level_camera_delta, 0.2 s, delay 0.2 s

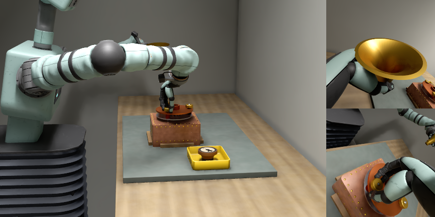R 13 382 1500, 0 100 0, -39 0 92, 26, tips 12 20 104, 20 59 106, 4 60 106. L -22 285 1969, 9 31 -95, -100 0 -9, 27, tips 14 -19 105, 21 -58 105, 5 -59 105. Base. Camera 1363, 0 25 97, 100 1 0

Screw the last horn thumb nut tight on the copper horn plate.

R500500502500393500504t501498500i500502500m501501500 L500500501500500500485t501487497i499507498m500507498 B500500500
